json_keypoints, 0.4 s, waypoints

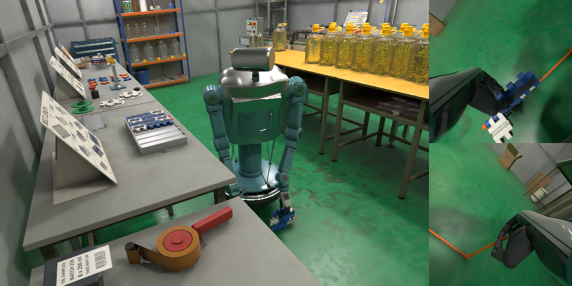R 397 -117 168, 7 3 -100, 95 30 8, 0, tips 19 36 106, 20 53 107, 7 45 62. L 307 141 147, -25 -8 -97, -94 -22 26, 11, tips 14 -33 124, 20 -59 126, 3 -59 125. Base. Camera 1742 -333 1365, -90 5 -43, 9 99 -8
{"right": {"points": [388.1, -120.4, 287.8, 387.5, -120.0, 167.3, 406.5, -113.9, 168.9], "thumb": [18.6, 35.6, 106.1], "index": [19.6, 52.8, 107.5], "middle": [6.7, 45.4, 62.3]}, "left": {"points": [337.3, 150.7, 262.9, 293.0, 138.0, 151.0, 321.8, 144.6, 143.1], "thumb": [13.9, -33.5, 124.2], "index": [20.0, -58.9, 125.8], "middle": [3.1, -59.2, 124.7]}, "base": [0.0, 0.0, 0.000]}

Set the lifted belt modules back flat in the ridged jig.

{"right": {"points": [387.9, -120.7, 287.1, 387.2, -120.3, 166.7, 406.5, -114.1, 168.3], "thumb": [19.2, 39.1, 104.9], "index": [20.2, 48.3, 105.0], "middle": [6.7, 45.5, 62.2]}, "left": {"points": [339.7, 144.9, 264.1, 300.4, 133.3, 150.8, 319.2, 137.6, 145.6], "thumb": [18.1, -64.3, 110.3], "index": [19.3, -33.3, 113.9], "middle": [3.8, -51.8, 121.6]}, "base": [0.1, -0.1, 0.000]}
